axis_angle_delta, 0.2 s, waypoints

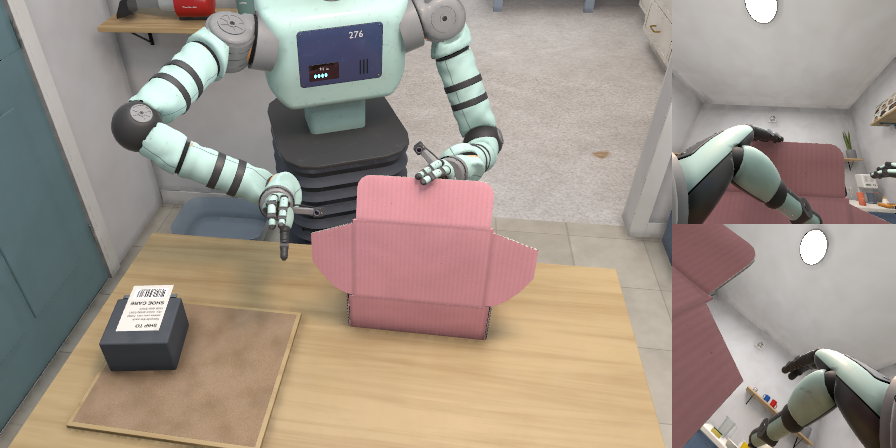R 550 -210 233, 95 -16 -27, 27 -5 96, 75, tips 13 -5 105, 18 83 106, 4 84 105. L 520 19 265, 42 -89 -16, -62 -16 -77, 81, tips 13 10 103, 21 -94 102, 9 -99 103. Base. Camera 1314 -254 843, -78 14 -61, 21 98 -5

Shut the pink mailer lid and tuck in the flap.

right position: 0.2 0.0 -0.1; rotation: 0.03 1.00 -0.05 0.2; thumb: 0.0 0.1 0.0; index: 0.0 -0.1 0.0; middle: 0.0 0.0 0.0
left position: -1.1 0.6 -2.7; rotation: -0.10 0.98 -0.14 1.7; gripper: 7.3; thumb: 0.0 0.0 0.0; index: -0.5 0.8 0.3; middle: -0.7 1.7 0.4
base: 0.0 0.0 0.0
